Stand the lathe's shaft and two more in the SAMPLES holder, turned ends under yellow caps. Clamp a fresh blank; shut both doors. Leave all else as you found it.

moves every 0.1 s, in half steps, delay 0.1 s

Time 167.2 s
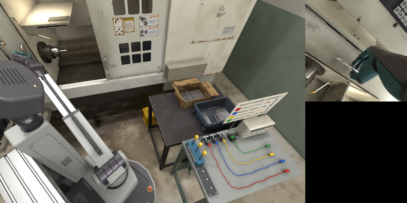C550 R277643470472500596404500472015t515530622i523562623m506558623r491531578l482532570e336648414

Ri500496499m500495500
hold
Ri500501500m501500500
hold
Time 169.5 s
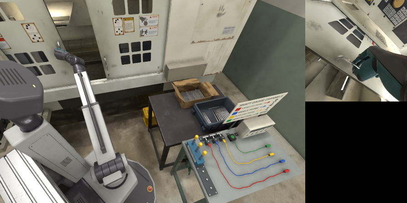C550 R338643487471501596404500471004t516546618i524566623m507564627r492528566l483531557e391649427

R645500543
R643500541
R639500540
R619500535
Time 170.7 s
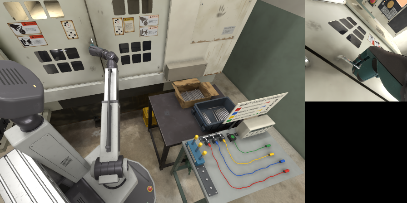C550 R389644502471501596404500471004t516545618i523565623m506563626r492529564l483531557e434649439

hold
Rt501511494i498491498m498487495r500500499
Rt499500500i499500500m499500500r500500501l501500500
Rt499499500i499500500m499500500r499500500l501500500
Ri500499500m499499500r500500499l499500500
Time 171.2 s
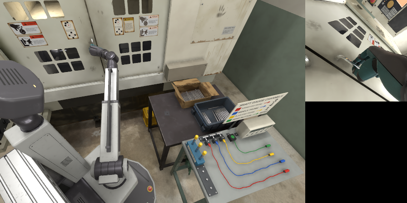C550 R389643502471500596404500471006t516545618i524567623m508565627r492529565l483531557e434649439

Rt500498501i500498500m499498499r500500499l499500500
Rt500498500
Rt500494501i499502500m499501498r500500501l501500501
Rt500488502i499504499m499505496r500501507l501500505
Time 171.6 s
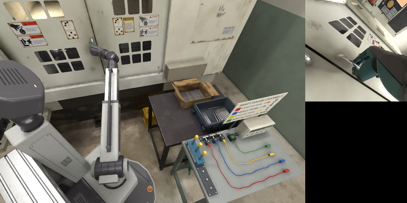C550 R390643502472500596404500472011t515543618i524570624m507568627r492529564l482531556e434649439

Rt500484503i499508498m499508495r500501506l500501509
Rt500487503i500507498m499504494l500500506
Rt500491502i500503498m499500497r499501503l499501508
Ri501498500m500497500r499501503l500501506
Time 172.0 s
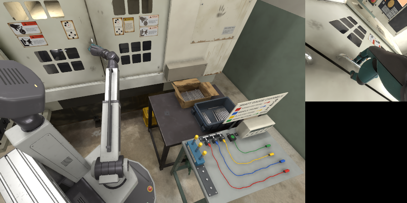C550 R390643503472500596404500472032t515529621i523577623m506575622r492530571l482531563e434649440

R502498499i500495501r499501503l500501506
R501500498i500495501m501498502r500501503
R499500496i500496500m500498501r500501503
R498500494i500497500
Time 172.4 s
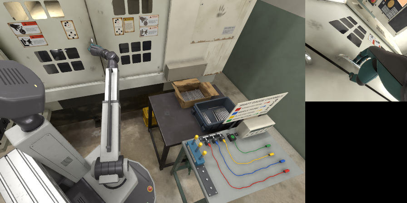C550 R390643503472500596404500472034t515525622i524574623m506573622r491531576l482532569e434649439

R502500483m500499500l500501501
R506500467
R515506455t500499500
R523514446498500499500l501500501
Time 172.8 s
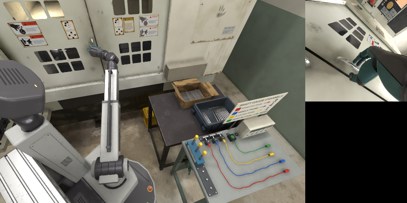C550 R390644499472500596404500472032t515525622i524571623m506571623r492532578l481532570e434649435

R531540459491500498500
R538578486485500498500
R541604508480500495500
R539612515478500493500
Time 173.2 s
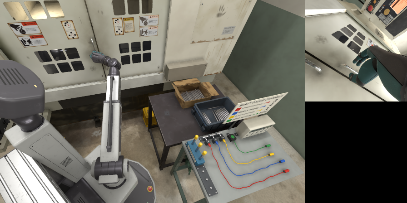C550 R396654491472506596404500472032t515524622i524571623m506571623r492532578l482532571e439656428

R536608518478500493500
R531598523480500495500
R517576533484500496500
R500544549
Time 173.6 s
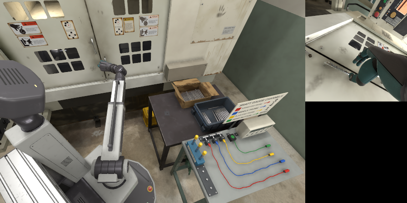C550 R403678495472522594404500472032t515524622i524571623m506571623r492532578l482532571e444670432

R491522552
R491512544
R494504526
hold
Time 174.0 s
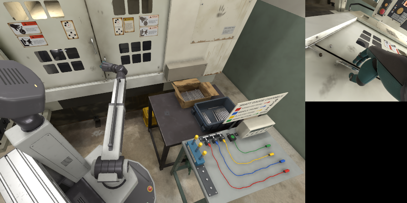C550 R401685505473525593404500472032t515524622i524571623m506571623r492532578l482532571e443674443

hold
R502500499
hold
hold
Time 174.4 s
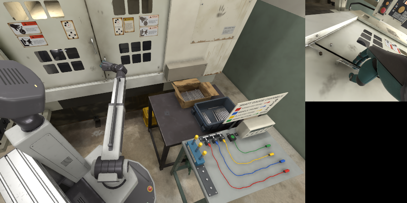C550 R401685506473525593404500472032t515524622i524571623m506571623r492532578l482532571e443674444

Rt500502500i500498500m500498500
Rt500505500i500495500m500495500
Ri500495500m500495500
Rt500505500i500494500m500495500
Rt500504500i500494500m500495500
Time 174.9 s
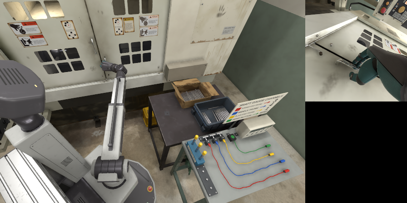C550 R401685506473525593404500472025t515527622i524567623m506567623r492532578l482532571e443674444

Rt500504500i500494499m500495500
Rt500504500i500495499m500495500
Rt500504500i500496499m500495500
Rt500504500i500503501m500495500
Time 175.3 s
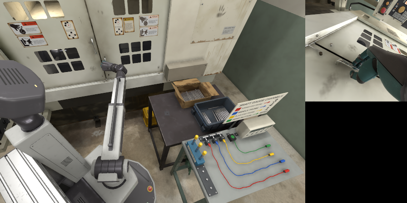C550 R401685506473525593404500472014t515532622i524561622m506561623r492532578l482532571e443674444

Rt499504500m500495500
Rt499504500m500494500
Rt500505500m500500499
Rt500501500i500498500m500497499
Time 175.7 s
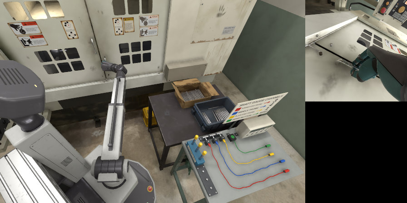C550 R401685506473525593404500472009t515536622i524564623m507557624r492532578l482532571e443674444

Rt502512495i499492499m499491496r500499498l501500499
Rt503523489i498486497m499484493r500499496l501499496
Rt504530483i498484495m498481490l502499496
Rr500499496l502499496
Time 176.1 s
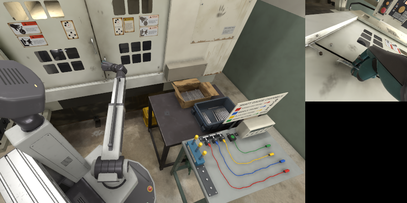C550 R401685506473525593404500472004t515539622i523559622m507556624r492531577l482532569e442674444

R499498496t504531483i498486495m496481490r500499496l502500496
R492498494r500499496l501499496
R485498491r500499496l501499496
R479498489t505532482i497488496m498484491r500499496l501499496
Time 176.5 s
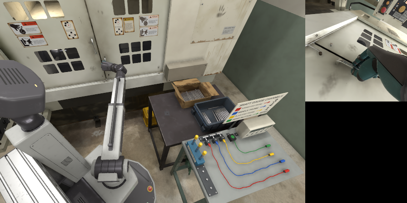C550 R400685506473525593404500472002t515538622i524557622m507553623r492530572l483531564e442674444

R476498488i498490497m498486493r500499496
R478496487i498493497m499489493r500499496
R485496489r500499496l500501498
Ri498491496m499487492r500500496
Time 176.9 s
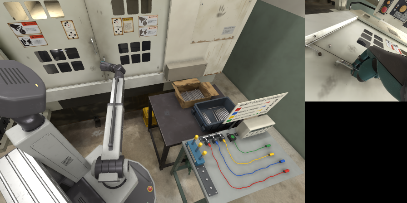C550 R398685506474525593404501473001t514535623i523553621m506550622r492529568l484530560e439674443

hold
hold
Rt503519493i500496499m500494497r500500499
R489496488t500501500i500501501m498500500r500500501
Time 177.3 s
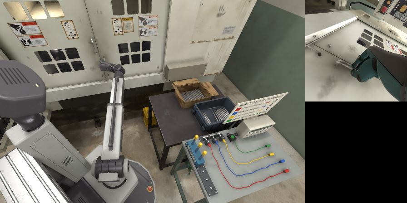C550 R397685506474525593404501473001t514535623i522552620m506549621r492529566l483530557e439674443

Rt500500499m498501500
Rt500502499i500502501m499502500
Rt500506498i500502500m499503500
Rt500507498i500502500
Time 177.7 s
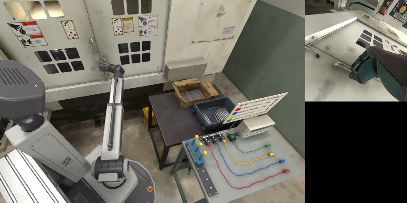C550 R396685505473525593404500472011t514525624i522553621m504549621r492529567l483531558e438674443

Rt500505498i500506502m499506501l500500501
Rt501504497i501510501m500512501r500500504l499501504
Rt501502497i501514502m501516502r499501507l500500505
Rt501499497i501515501m502516501l500501509
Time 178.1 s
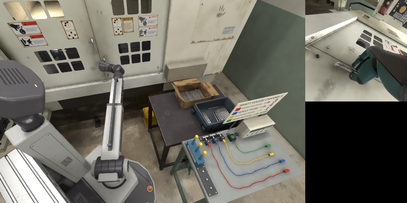C550 R396685505473525593404500472018t514525624i522559622m503556622r492529568l483531559e438674443

Rt501499497i501511500m502511501r499502507l500501509
Ri501506499m502506500r500501503l500501503
Rm501503500r500501503l500501502
Ri500500499l500501502
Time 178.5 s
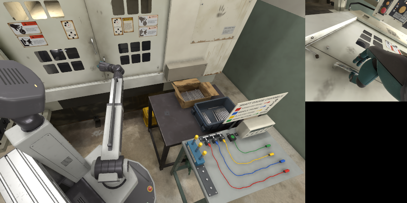C550 R396685505473525593404500472036t515521621i523573624m505572623r491531577l482531568e438674442

Rl500501504
R504500499t501502500
R506500500t501502501
R509500502l500500501
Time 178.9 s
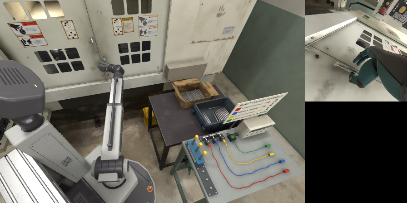C550 R396685505473525593404500472037t515522620i524573623m506573623r491531578l482532570e438674442

R511500501
R513498501t500500501
R515494488
R518490464t499499501
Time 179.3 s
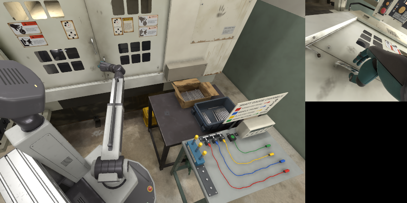C550 R398685505473525593404500472036t516523621i524573623m506573623r491531578l482532570e440674443

R521484439
R525478419
R526474411
R526474411
